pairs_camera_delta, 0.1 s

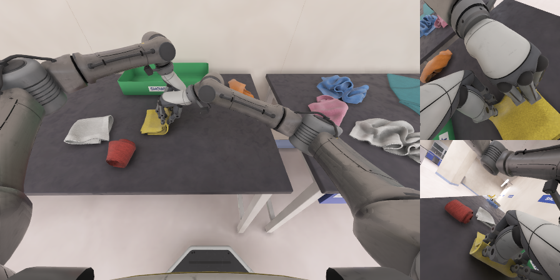R -177 -78 619, -42 59 69, -91 -28 -32, 4, tips 16 35 135, 26 55 136, 6 56 138, -11 51 132. L -168 -145 682, -43 60 68, -91 -28 -32, 2, tips 16 -36 135, 25 -53 135, 2 -54 134, -12 -48 130. Base. Head 0 49. Camera 482, 0 -66 -75

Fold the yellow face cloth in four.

R: position x=+12 y=+7 z=+8 rotation rx=-0.3 ry=+0.6 rz=-0.5 grip=-4 thumb thumb_x=+6 thumb_y=+45 thumb_z=-23 index index_x=-8 index_y=-26 index_z=-14 middle middle_x=+0 middle_y=-18 middle_z=-11 ring ring_x=+0 ring_y=-6 ring_z=-3 | L: position x=+11 y=+7 z=+9 rotation rx=+0.0 ry=+0.7 rz=-0.6 grip=-2 thumb thumb_x=+7 thumb_y=-48 thumb_z=-24 index index_x=-8 index_y=+24 index_z=-12 middle middle_x=+4 middle_y=+11 middle_z=-6 ring ring_x=+0 ring_y=+3 ring_z=-2 | base forward=+0 left=+0 turn_left=+0.0 | head pan=+0.1 tilt=+0.0
